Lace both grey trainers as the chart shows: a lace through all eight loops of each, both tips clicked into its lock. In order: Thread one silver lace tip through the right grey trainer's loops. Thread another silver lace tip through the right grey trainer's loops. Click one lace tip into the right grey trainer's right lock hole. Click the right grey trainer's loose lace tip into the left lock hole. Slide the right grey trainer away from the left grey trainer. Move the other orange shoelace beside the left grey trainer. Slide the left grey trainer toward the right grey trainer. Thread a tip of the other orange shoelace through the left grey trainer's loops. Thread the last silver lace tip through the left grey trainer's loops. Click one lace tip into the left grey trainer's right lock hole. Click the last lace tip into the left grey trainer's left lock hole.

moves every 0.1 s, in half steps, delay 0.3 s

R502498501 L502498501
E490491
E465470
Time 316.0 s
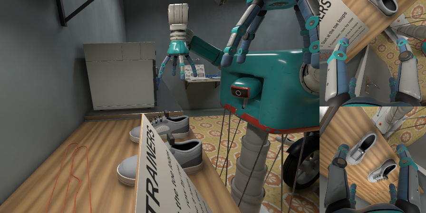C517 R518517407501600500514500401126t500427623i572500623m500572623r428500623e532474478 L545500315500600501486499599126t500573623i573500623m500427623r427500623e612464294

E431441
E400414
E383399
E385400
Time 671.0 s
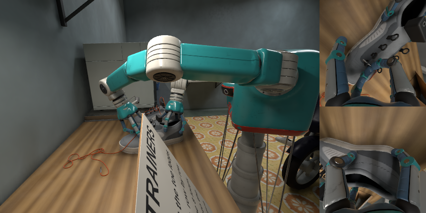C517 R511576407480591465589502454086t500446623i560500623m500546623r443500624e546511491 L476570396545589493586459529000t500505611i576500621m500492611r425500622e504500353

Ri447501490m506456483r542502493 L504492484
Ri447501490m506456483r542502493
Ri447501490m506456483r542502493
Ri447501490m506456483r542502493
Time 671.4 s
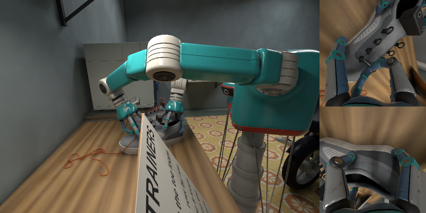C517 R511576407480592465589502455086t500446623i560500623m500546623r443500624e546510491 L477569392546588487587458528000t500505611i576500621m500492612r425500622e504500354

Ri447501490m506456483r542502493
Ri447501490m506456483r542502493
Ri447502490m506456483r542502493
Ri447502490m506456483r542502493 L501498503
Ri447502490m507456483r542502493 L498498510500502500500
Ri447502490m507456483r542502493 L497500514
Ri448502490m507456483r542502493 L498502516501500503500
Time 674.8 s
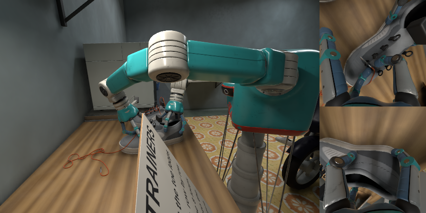C517 R511576407480592465589502455086t500446623i560500623m500546623r443500624e546510491 L476571395539591511586460532014t500514611i596500609m500487611r404500609e506499343

Rt501532495i447502489m508456483r540502494
Rt501532495i447502490m508456483r540502494
Rt501532495i447502490m508456483r539502494
Rt501532495i447502490m508456483r539502494 Lt500495500m500505500
Rt501532495i447502489m508456483r539502494
Rt501532495i447502489m508456483r539502494 Lt500495500m500505500
Rt501532495i447502489m508456483r539502494 Lt500495500m500505500
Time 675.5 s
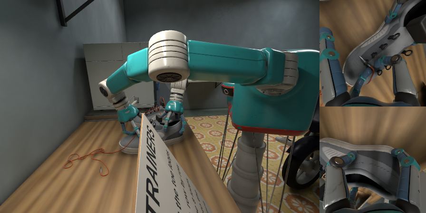C517 R511576407480592465589502455086t500446623i560500623m500546623r443500624e546510491 L477571395539591511586460532011t500512611i596500608m500488611r404500608e506499343

Rt501532495i447502489m508456483r539502494 Lt500495500m500505500
Rt501532495i447502490m508456483r539502495 Lt500494500m500505500
Rt501532495i447502490m508456483r539502495 Lt500494499m500507501
Rt501532495i447502489m508456483r539502494 Lt500495496m500508495r500500501
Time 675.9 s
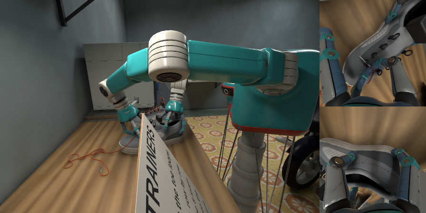C517 R511576407480592465589502455086t500446623i560500623m500546623r443500624e546510491 L477571395539591511586460532001t500506612i596500608m500492612r404500608e506499343

Rt501532495i447502490m508456483r539502495 Lt500487488i496500504m500519483r502500502
Rt501532495i447502490m508456483r539502495 Lt500480480i495500504m500527471r505500504
Rt501532495i447502489m508456483r539502495 Lt500481481i495500504m500526471r505500504
Rt501532495i447502489m508456483r539502495 L502496501t500485486i495500504m500522479r505500504
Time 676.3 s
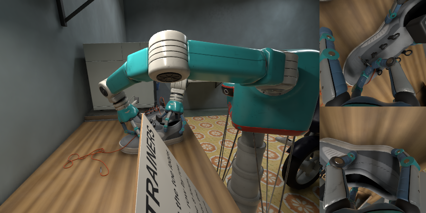C517 R511576407480592465589502455086t500446623i560500623m500546623r443500624e546510491 L476571395539591511586460532000t500503612i596500609m500496612r404500609e506499343

Rt501532495i447502490m508456483r539502495 L501496504t500489491i495500504m500517486r505500504
Rt501532495i447502490m508456483r539502495 L499494508t500491492i495500504m500514489r505500504
Rt501532495i447502490m508456483r539502495 L498496510t500490492i494500504r506500504
Rt501532495i447502489m508456483r539502495 L497496509i494500504m500515488r506500504
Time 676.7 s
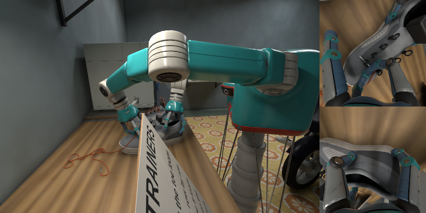C517 R511576407480592465589502455086t500446623i560500623m500546623r443500624e546510491 L477571395539591511586460532000t500502611i590500613m500496611r409500613e506499343

Rt501532495i447502489m508456483r538502495 L497496508r506500503
Rt501532495i447502489m508456483r538502495 L501496504502500501500i496500502r506500503
Rt501532495i446502489m508456483r538502495 Li498500501r506500503
Rt501532495i446502488m509456483r538502495 Lt500488489m500518485r506500503
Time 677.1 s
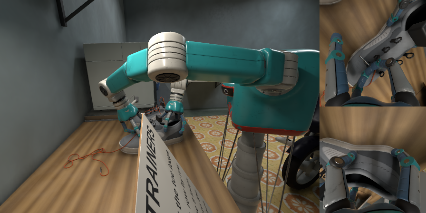C517 R511576407480591465589502455086t500446623i560500623m500546623r443500624e546510491 L476571397539591510585459532000t500503612i583500619m500495612r417500618e506500345

Rt501532495i447502489m508456483r538502495 Lt500489490i498500501m500517486
Rt501532495i447502489m509456483r538502495 Lt500487488m500519483
Rt501532495i447502489m509456483r538502495 Lt500485486m500521480
Rt501532495i446502489m509456483r538502495 L502496501498498499500t500487488i501500500m500519483r498500499
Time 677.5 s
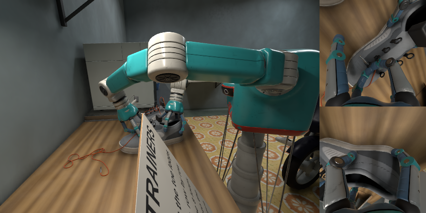C517 R511576407480591465589502455086t500446623i560500623m500546623r443500624e546510491 L476571398539591511586459532000t500503612i581500620m500495612r423500621e506500345

Rt501532495i446502489m509456483r538502495 L503498499496496499500t500496494i508500495m500509491r490500495
Rt501532495i447502489m509456483r538502495 L499492496498496499500t500507498i510500493m500496497r485500491
Rt501532495i447502489m509456483r538502495 L496482494506498502500t500510499i514500490m500492499r484500489
Rt501532495i448502489m509455482r538502495 L490478505502500501500t500510500i511500491m500491500r489500492
Rt501532495i447502489m509456482r538502495 L487488525487500495500r493500495
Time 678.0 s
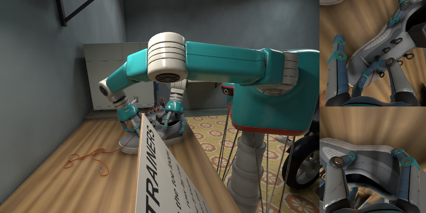C517 R511576407480591465589502455086t500446623i560500623m500546623r443500624e546510491 L476571397540591510585459534000t500504612i584500618m500495611r419500619e506500345

Rt501532495i448502490m509456483r538502495 L492504533477500492500t500501500m500497501r496500497
Rt501532495i448502490m509456483r538502495 L504516518479500493500
Rt501532495i447502489m509456483r538502495 L510516502486500497500
Rt501532495i446502489m509456483r538502495 L508508496m500501500r499500499
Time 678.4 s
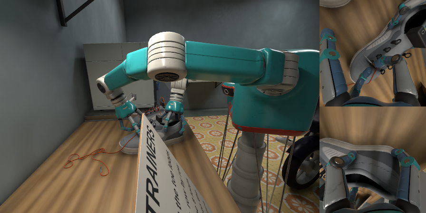C517 R511576407480591465589502455086t500446623i560500623m500546623r443500624e546510491 L473568401541591507584459536014t500514611i595500609m500487611r405500609e504501354

Rt501532495i448502490m509456483r538502495
Rt501532495i448502490m509456483r538502495
R503498499t501532495i447502489m509456483r538502495
Rt501532495i447502489m509456483r537502495
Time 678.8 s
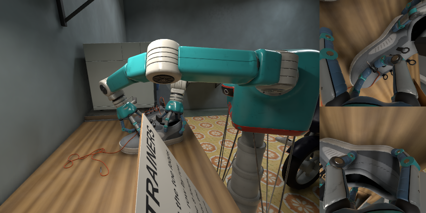C517 R511576407480592465589502455086t500446623i560500623m500546623r443500624e546510491 L474571401543590499583460540014t500513611i596500608m500486611r405500610e504502357

Rt501532495i448502489m509456483r537502495
Rt501532495i448502489m509456483r537502495
Rt501532495i447502489m509456483r537502495 L501498496
Rt501532495i448502490m509456483r537502495 L502498494t500495500m500505500
Rt501532495i448502490m509456483r537502495
Rt501532495i448502490m509456483r537502495 L503496499t500495500m500505500
Rt501532495i448502489m509456483r537502495 Lt500495500m500505500
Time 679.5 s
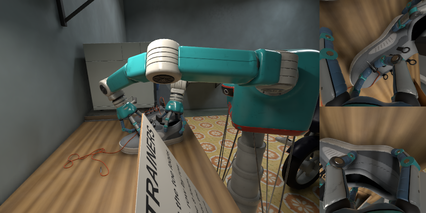C517 R511576407480591465589502455086t500446623i560500623m500546623r443500624e546510491 L474571401543590499583460540012t500513611i596500608m500487611r405500610e504502356

Rt501532495i448502489m509456483r537502495 Lt500495500m500506500
Rt501532495i448502490m509456483r537502496 Lt500498498i500500501m500505496
Rt501532495i448502490m509456483r537502495 Lt500493493i498500502m500513488r501500501
Rt501532495i448502490m509456483r537502496 Lt500492492i496500504m500514487r503500502
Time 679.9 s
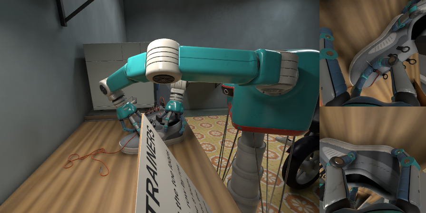C517 R511576407480592465589502455086t500446623i560500623m500546623r443500624e546510491 L474571401543590499583460540001t500507612i596500608m500492613r405500610e504502356

Rt501532495i448502490m509456483r537502496 Lt500492494i495500504m500513490r504500503
Rt501532495i448502490m509456483r537502496 Lt500492494i495500504m500513490r504500503
Rt501532495i448502490m509456483r537502496 Li495500504r505500504
Rt501532495i448502490m509456483r537502496 Li495500504r505500504
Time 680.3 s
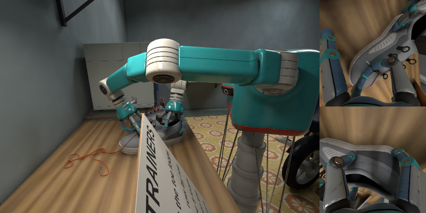C517 R511576407480592465589502455086t500446623i560500623m500546623r443500624e546510491 L474571401543590499583460540000t500506611i593500611m500493611r408500612e504502356

Rt501532495i448502490m509456483r537502496 Li494500504r506500504
Rt501532495i448502490m509456483r537502496 L501498504i494500504r505500503
Rt501532495i448502490m510456483r537502496 L498498512
Rt501532495i448502490m509456483r537502496 L494496517i495500503r504500502
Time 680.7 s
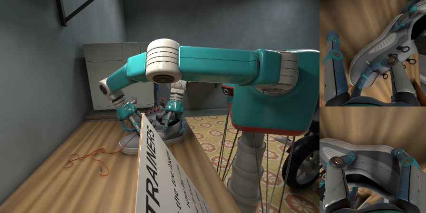C517 R511576407480592465589502455086t500446623i560500623m500546623r443500624e546510491 L474571401543590499583460540000t500506611i587500616m500493611r414500616e504502356

Rt501532495i448502490m510456483r537502496 L495492515501500504500r505500502
Rt501532495i448502490m510456483r537502496 L493482519502500511500
Rt501532495i448502490m510456483r537502496 L490470528503500520500i497500501r505500502
Rt501532495i448502490m510456483r536502496 L483462541509500529500
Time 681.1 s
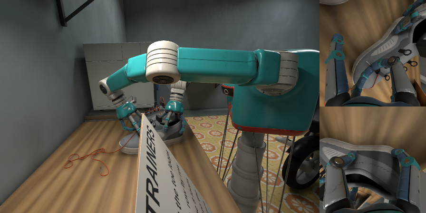C517 R511576407480591465589502455086t500446623i560500623m500546623r443500624e546510491 L473571403543590499583461540000t500506611i582500619m500493611r418500619e503503359

Rt501532495i448502490m510456483r536502496 L478454549515496540500e510450484
Rt501532495i447502489m510456483r536502496 L477444551524492547500i497500501m500512491e515438471
Rt501532495i448502490m510456483r536502496 L478434549528490551500
Rt501532495i448502490m510456483r536502496 L481424542529488549500
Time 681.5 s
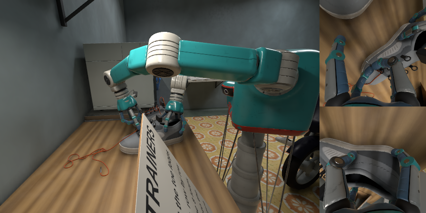C517 R511576407480591465589502455086t500446623i560500623m500546623r443500624e546510491 L470565411527596504588473538000t500506611i578500620m500494611r423500621e504498359

Rt501532495i448502490m510456483r536502496 L484410532529484549500
Rt501532495i448502490m510456483r536502496 L487400523530482547500
Rt501532495i448502490m510456483r536502496 L489396519529482544500
Rt501532495i448502490m510456483r536502496 L489398519527482542500
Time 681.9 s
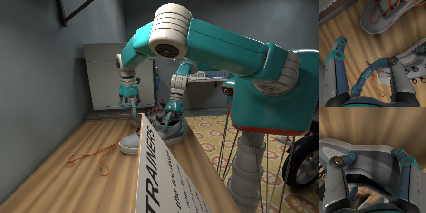C517 R511576407480591465589502455086t500446623i560500623m500546623r443500624e546511491 L464551421490597524590498544000t500506611i576500621m500493611r424500621e508485351

Rt501532495i448502490m510456483r536502496 L489402519527482542500
Rt501532495i448502489m510456483r536502496 L492418516524486534500e526462486
Rt501532495i448502489m510456483r536502496 L496444511517490523500
Rt501532495i448502490m510456483r536502496 L498468506508494513500
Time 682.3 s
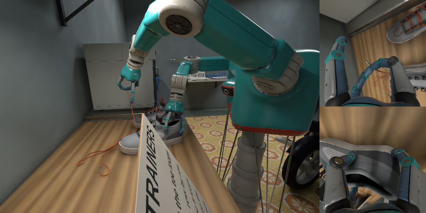C517 R511576407480591465589502455086t500446623i560500623m500546623r443500624e546511491 L460530426456581539581516557000t500506611i576500621m500493611r424500621e515473343

Rt501532495i448502489m510456483r536502496
Rt501532495i449502490m510456483r536502496 L500494500
Rt501532495i449502490m510456483r536502496
Rt501532495i448502490m510456483r536502496
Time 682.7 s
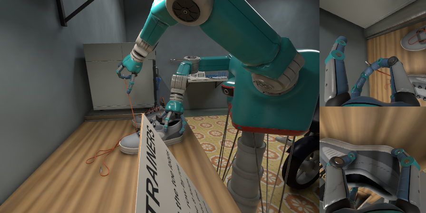C517 R511576407480591465589502455086t500446623i560500623m500546623r443500624e546511491 L459519428442569543574522564000t500506611i576500621m500493611r424500621e519467340

Rt501532495i448502490m510456483r536502496 L503498499
Rt501532495i448502490m510456483r536502496
Rt501532495i448502490m510456483r536502496
Rt501532495i448502490m510456483r536502496 L503496499502498501500
Rt501532495i448502490m510456483r535502496 L500482500501498503500
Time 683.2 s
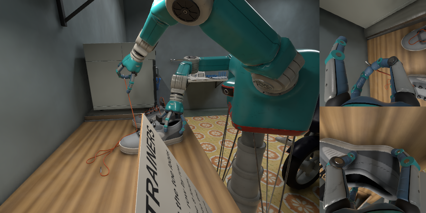C517 R511576407480591465589502455086t500446623i560500623m500546623r443500624e546510491 L459519428442569543574522564000t500506611i576500621m500493611r424500621e519467341

Rt501532495i448502490m510456483r535502496 L499464502503498503500
Rt501532495i449502490m510456483r535502496 L499434504506496506500
Rt501532495i448502489m510456483r535502496 L496410505509492510500
Rt501532495i448502490m510456483r535502496 L495390509510490512500e523466506
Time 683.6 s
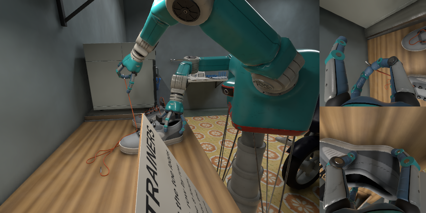C517 R511576407480592465589502455086t500446623i560500623m500546623r443500624e546510491 L458517428441568543573522565000t500506611i576500621m500493611r424500621e520466340

Rt501532495i448502490m510456483r535502496 L493384508510490512500e524464511
Rt501532495i449502490m510456483r535502496 L493382508510492514500
Rt501532495i447502489m510456483r535503496 L495386509510490512500
Rt501532495i447502489m510456483r535503496 L495400507512486509500
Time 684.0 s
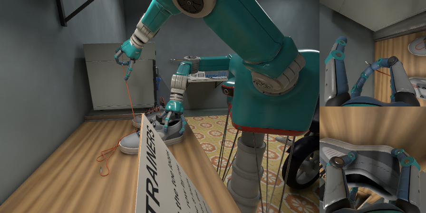C517 R511576407480592465589502455086t500446623i560500623m500546623r442500624e546511491 L457501429435562544568522569000t500506611i576500621m500493611r424500621e522462341

Rt501532495i449502490m510456483r535503496 L494422504512478502500
Rt501532495i448502489m510456483r535503496 L495484496516458485500
Rt501532495i448502490m511456483r535503496 L494550487523434466500e500486553
Rt501532495i448502489m511456483r535503496 L493598478525418454500
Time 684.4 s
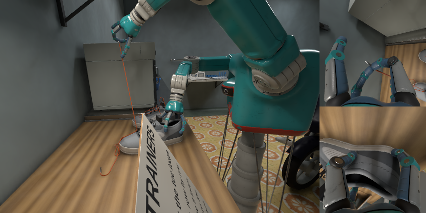C517 R511576407480591465589502455086t500446623i560500623m500546623r442500624e546511491 L455476431426552542559521578000t500506611i576500621m500493611r424500621e527455345

Rt501532495i449502490m511456483r535503496 L494620475528410446500
Rt501532495i447502489m511456483r535503496 L491634471530406441500
Rt501532495i448502489m511456483r535503496 L491638471531404439500
Rt501532495i449502490m511456483r535503496 L491638471530404441500r501500501
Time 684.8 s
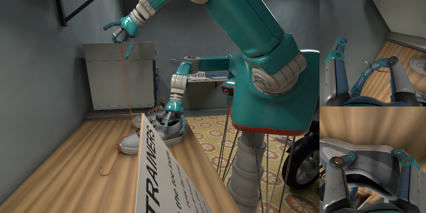C517 R511576407480592465589502455086t500446623i560500623m500546623r442500624e546511491 L454485428426565519525499597000t500506611i576500621m500493611r424500621e526454354

Rt501532495i448502490m511456483r535503496 L492634469529408443500t500491493m500514489
Rt501532495i448502489m511456483r535503496 L491628467528412446500t500489491m500516486
Rt501532495i448502489m511456483r535503496 L489624464526412452500t500488489m500519483e462586518
Rt501532495i449502490m511456483r535503496 L486614457520416467500t500486488m500521481
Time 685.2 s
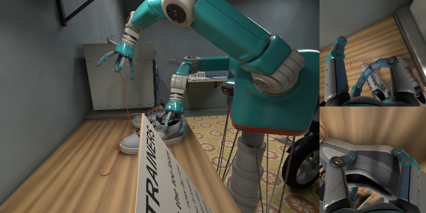C517 R511576407480591465589502455086t500446623i560500623m500546623r442500624e546511491 L452515422459591494452484586000t500506611i576500621m500493611r424500621e516466366

Rt501532495i449502490m511456483r535503496 L479604446512422483500t500485486m500523478
Rt501532495i447502489m511456483r535503496 L476594438506428494500t500484484m500524475
Rt501532495i448502489m511456483r535503496 L476588438503432499500t500485485i499500501m500523477
Rt501532495i449502490m511456483r535503496 L479584439499444502500t500488489i498500501m500519483r502500500
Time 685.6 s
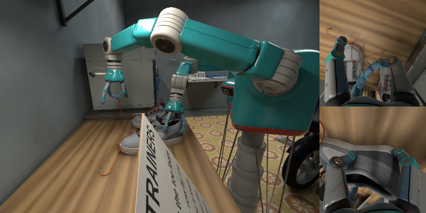C517 R511576407480591465589502455086t500446623i560500623m500546623r442500624e546510491 L450546413498600499404498529000t500506611i576500621m500493611r425500622e507487368

Rt501532496i448502490m511456483r535503497 L484578443499460502500t500492492i497500502m500514489r503500501
Rt501532495i448502489m511456483r535503496 L491560454500478500500t500492493i498500501m500513490r501500500
Rt501532495i448502489m511456483r535503496 L495540466r499500500
Rt501532495i449502490m511456483r535503496 L499518485i501500499
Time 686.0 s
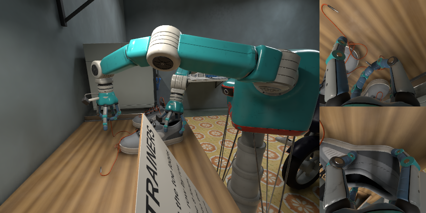C517 R511576407480592465589502455086t500446623i560500623m500546623r442500624e546510491 L445563401500600500401500487000t500506611i575500622m500493611r426500622e505494364

Rt501532495i448502490m511456483r535503496
Rt501532495i448502489m511456483r535503496
Rt501532495i447502489m511456483r535503496
Rt501532495i448503489m511456483r535503496
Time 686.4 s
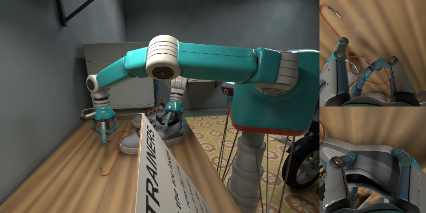C517 R511576407480592465589502455086t500446623i560500623m500546623r442500624e546510491 L443573394500600500403500477000t500506611i574500623m500493611r426500622e504500360

Rt501532496i448503490m511456483r535503497 L503500499
Rt501532496i448503490m511456483r535503497 L503514499
Rt501532495i448503489m511456483r535503496 L503534499
Rt501532495i447503489m511456483r535503496 L502550501
Rt501532495i448503489m511456483r535503496 L501554498
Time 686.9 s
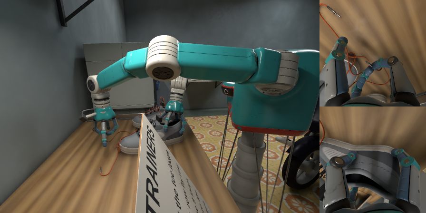C517 R511576407480592465589502455086t500446624i560500623m500546623r442500624e546510491 L443574394500600500403500477000t500506611i575500622m500493611r426500622e504500360

Rt501532495i448503489m511456483r535503496 L501540498
Rt501532495i448503489m511456483r535503496 L502524501t500494496m500509494r499500500
Rt501532495i448503489m511456483r535503496 L502508501t500499499m500502499r499500500
Rt501532495i447503489m511456483r535503496 L503502499t500501500m500499500r501500500
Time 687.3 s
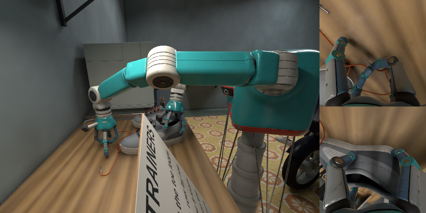C517 R511576407480592465589502455086t500446624i560500623m500546623r442500624e546510491 L443585394501600500403500477000t500506611i575500622m500493612r426500622e503507362

Rt501532495i447503489m511456483r535503496 Lt500503500m500498500r501500500
Rt501532495i448503490m511456483r535503497 Lt500504500m500496500
Rt501532495i448503489m512456483r535503496 Lt500506500i503500499m500494500r498500499
Rt501532495i448503489m512456483r535503496 Lt500505500i513500493m500494500r487500493
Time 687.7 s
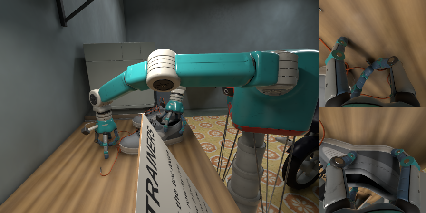C517 R511576407480592465589502455086t500446624i560500623m500546623r442500624e546510491 L443586394500600500403500477002t500507611i575500622m500493612r425500622e503508362

Rt501532495i448503489m512456483r535503496 Li512500494m500496499
Rt501532495i448503490m512456483r535503497 Li515500490r482500488
Rt501532495i449503490m512456483r535503496 Li511500492
Rt501532495i448503489m512456483r535503496 L502498501
